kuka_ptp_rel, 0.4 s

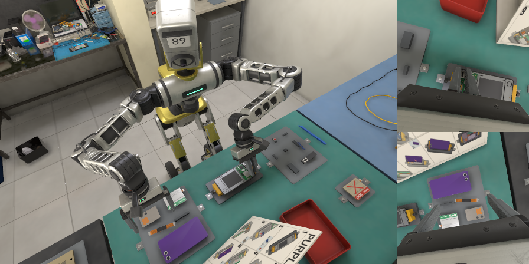R joints 84 60 -56 94 -101 101 27, 507 -348 134, 35 2 -94, 4 -100 0, 110. L joints 105 22 -99 104 -109 81 88, 499 39 56, 51 3 -86, 5 -100 0, 11. Torso joints 241. Base. Camera 766 -285 763, -59 25 -76, 47 88 -7

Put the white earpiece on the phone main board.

L: PTP_REL {A1 -0.52, A2 -0.03, A3 -0.34, A4 0.09, A5 -0.64, A6 -0.32, A7 0.32}
L: GRIP(9.0)
